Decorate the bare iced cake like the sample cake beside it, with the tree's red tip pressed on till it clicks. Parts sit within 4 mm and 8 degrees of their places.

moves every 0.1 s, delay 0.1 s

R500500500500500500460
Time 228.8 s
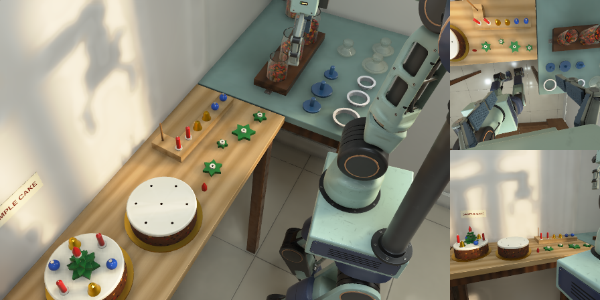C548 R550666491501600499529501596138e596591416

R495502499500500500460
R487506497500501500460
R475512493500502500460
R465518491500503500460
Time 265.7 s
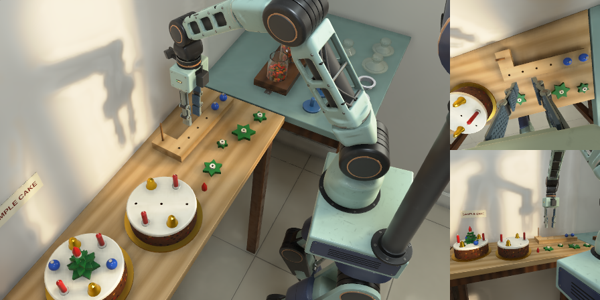C548 R480718484500600499550501587037e532604429

R522514546
R521514543
R519514538
R514512529
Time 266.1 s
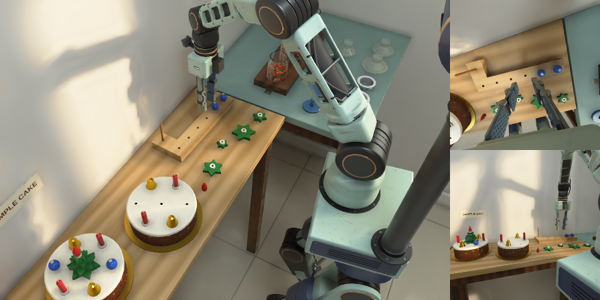C548 R489724505500600499550501587037e530609441

R509510518
R505508510
R502504504
R501502502
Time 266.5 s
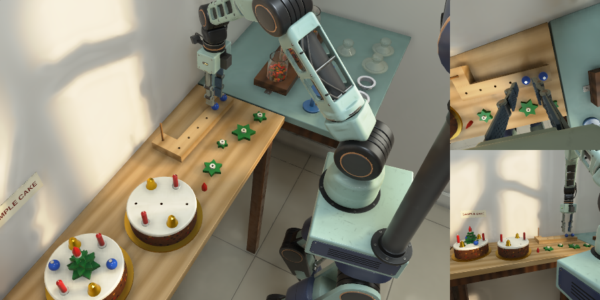C548 R494728514500600499550501587037e529612448

hold
hold
hold
R501509500
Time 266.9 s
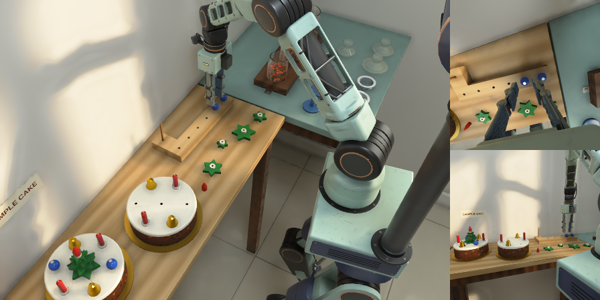C548 R494729514500600500550500587037e529613448

R501518500
R501520499
R500514499
R500508500
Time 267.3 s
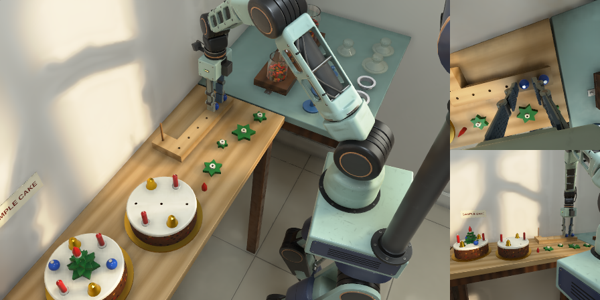C548 R494736514500600500550500587037e527615450

R500503501
hold
hold
R500500500500500500486
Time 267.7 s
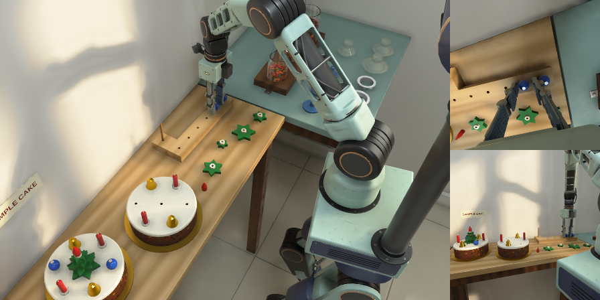C548 R494737514500600500550500587037e526616451

hold
hold
hold
hold
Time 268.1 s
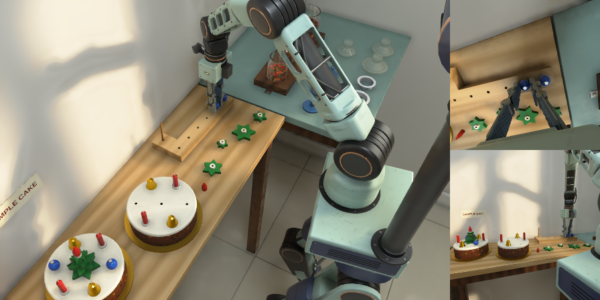C548 R494737514500600500550500587025e526616451

hold
R500489500
R500477500
R498464497
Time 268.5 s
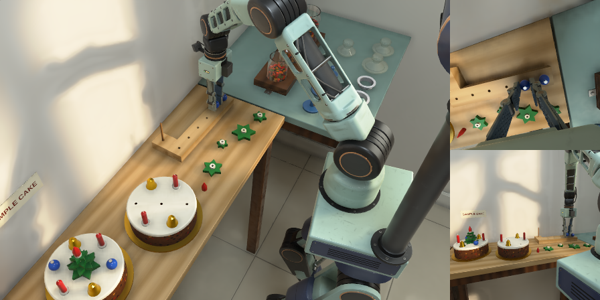C548 R494734514500600500550500587025e527615450

R495459490
R487463475500500500500
R481474461e505485470
R477482455
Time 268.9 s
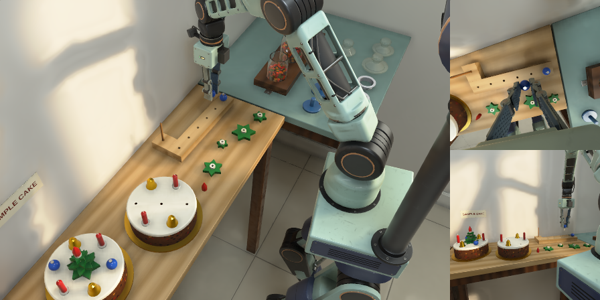C548 R491718506500600500550500587025e532608443

R476486453
R476487452
R476488451
R475490452
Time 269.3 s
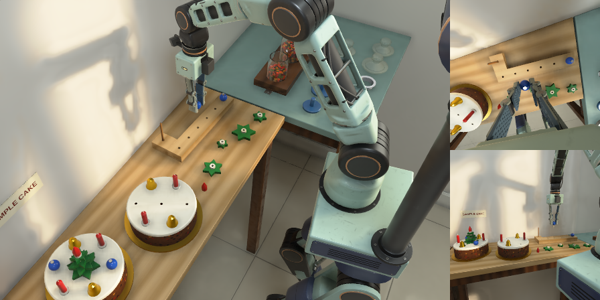C548 R480712486500600500550500587025e535602430

R475492452
R476493452
R476494452
R475495452
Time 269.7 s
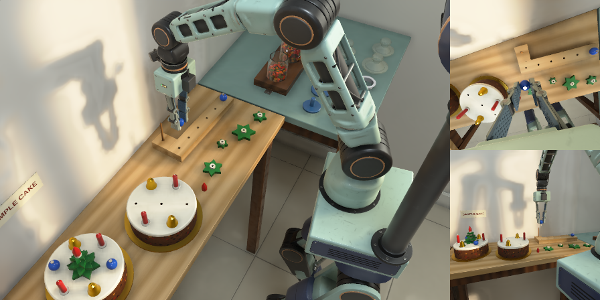C548 R470708464500600501550500587025e536600421

R475496451
R476499451
R475501451e489506481
R475504452
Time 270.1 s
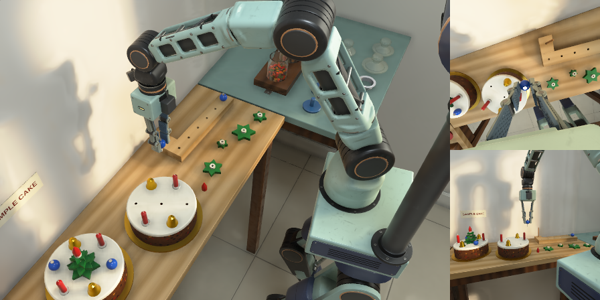C548 R459707443500600501550500587025e535601414

R475508453
R477514455499500500500
R479519458
R485523469
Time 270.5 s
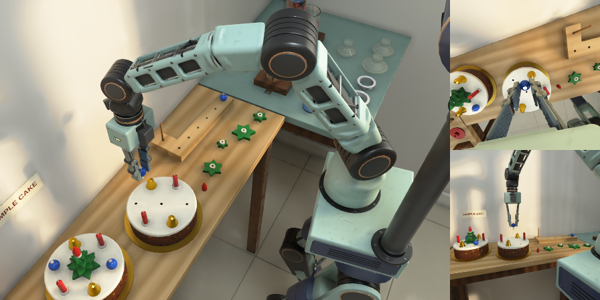C548 R448712422500600500550499587025e528605406

R491523482
R495519491
R498513497
R500506500
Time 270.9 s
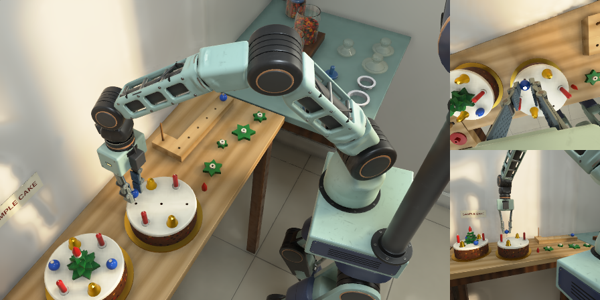C548 R445721415500600500550500587025e523610402

R501503501
R500501500
hold
hold
hold
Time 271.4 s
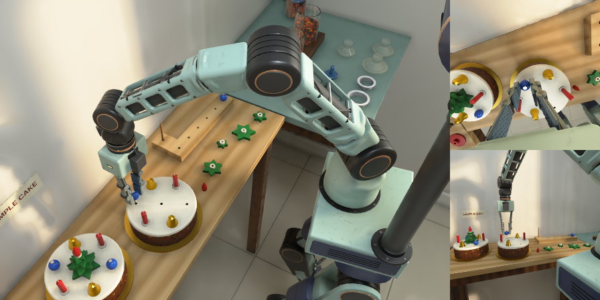C548 R445722415500600500550500587025e522611402

hold
R500501500
R500503500
R500505500
R500505500
R500505500
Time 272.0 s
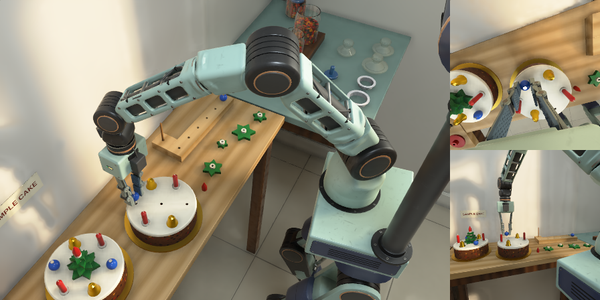C548 R445723415500600500550500587025e522611402

R500505499
R500506499
R500506500
R500506500
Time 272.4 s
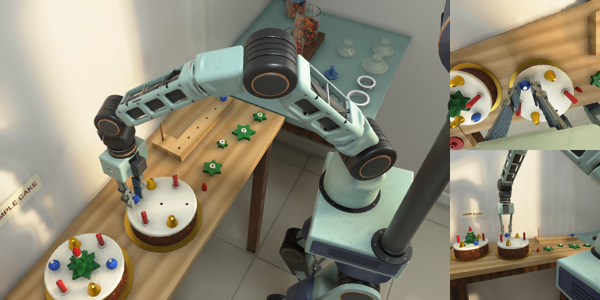C548 R445726415500600500550500587025e521612402

R500506500
R500505500
hold
hold
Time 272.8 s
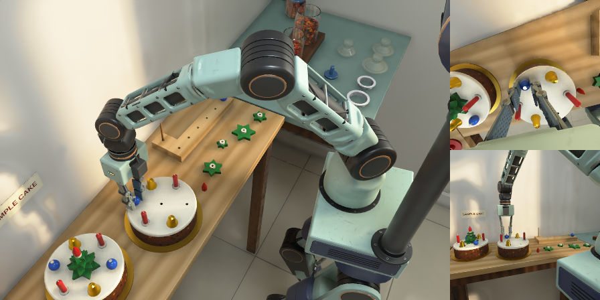C548 R445728415500600500550500587025e520613402

R500500500500500500511
hold
hold
hold
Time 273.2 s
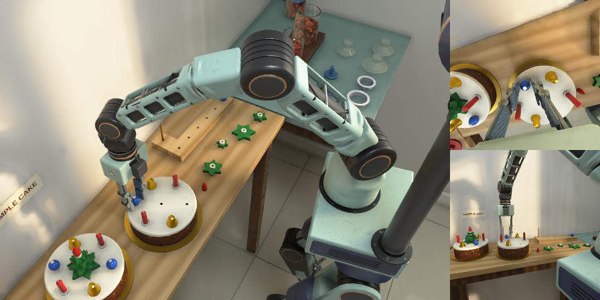C548 R445728415500600500550500587036e520613402

hold
hold
R500491500
R500479500
R502466503
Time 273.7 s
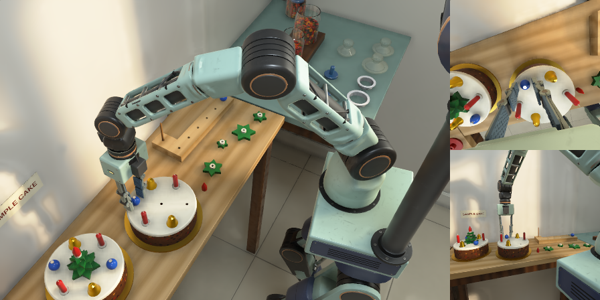C548 R445725415500600500550500587036e520612402

R504461508
R512472524
R520488540
R524498547
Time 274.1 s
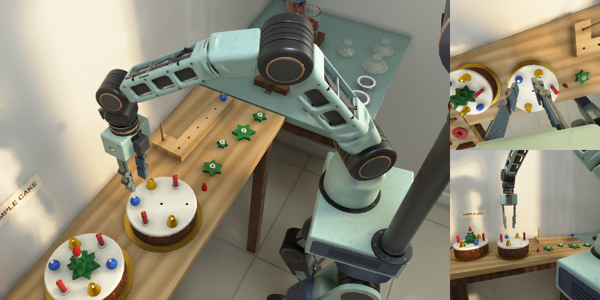C548 R449712422500600500550500587036e527607405

R524501547e510493514
R524503547
R524504546
R524505547
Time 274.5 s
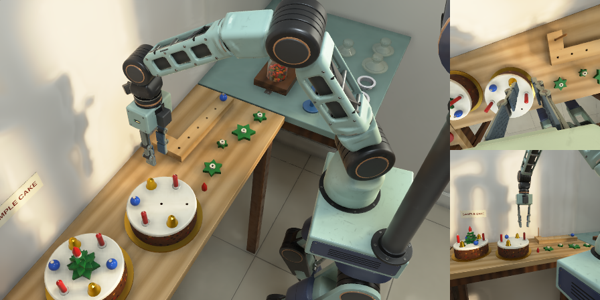C548 R459713443500600500550501587036e531603412

R524505548
R524506547501500500500
R524506546
R524506546
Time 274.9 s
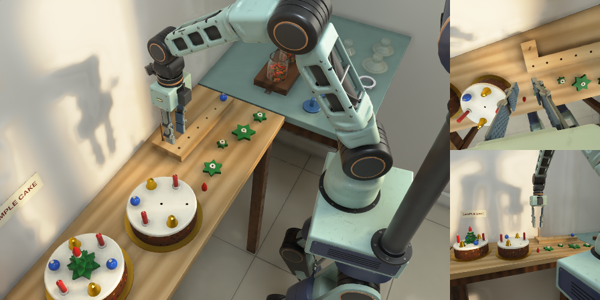C548 R470715463500600500550500587036e534602420

R524507546
R524508547
R523508546
R524508547
